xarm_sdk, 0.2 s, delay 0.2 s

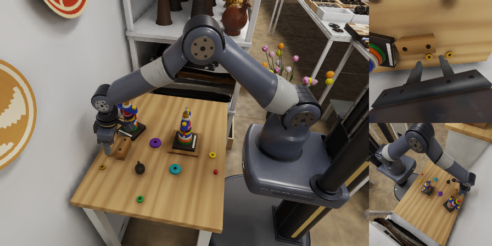R 673 108 56, 15 4 -99, -22 98 1, 45. Base. Camera 310 577 677, 12 -72 -68, -98 -19 2
arm.set_servo_cartesian([672.8, 107.7, 56.5, 179.6, 9.1, -167.6])
arm.set_gripper_position(345)
base.move(0.0, 0.0, 0.0)

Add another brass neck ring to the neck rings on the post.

arm.set_servo_cartesian([686.0, 105.0, 50.3, 180.0, 9.9, -169.5])
base.move(-0.2, 0.0, 0.0)
